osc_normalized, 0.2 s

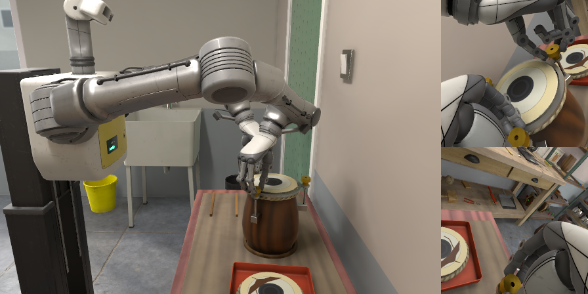R 543 -100 238, 0 0 -100, -76 -65 0, 19, tips 16 33 134, 26 68 135, 6 69 135, -11 43 68. L 549 70 237, 0 0 -100, -72 69 0, 21, tips 15 -31 134, 26 -68 136, 7 -70 134, -11 -47 60. Base. Camera 481 -928 595, -4 96 -28, 100 4 -1

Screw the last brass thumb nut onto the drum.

[-0.004, 0.000, -0.001, -0.002, 0.002, -0.206, 0.92, 0.001, 0.032, -0.027, -0.006, -0.021, -0.015, 0.003, -0.020, -0.013, 0.000, 0.000, -0.014, 0.000, 0.000, 0.000, 0.000, 0.000, 0.000, 0.89, 0.006, -0.023, -0.008, -0.002, 0.006, -0.008, 0.000, 0.007, -0.001, 0.000, 0.000, 0.000, 0.000, 0.000, 0.000]
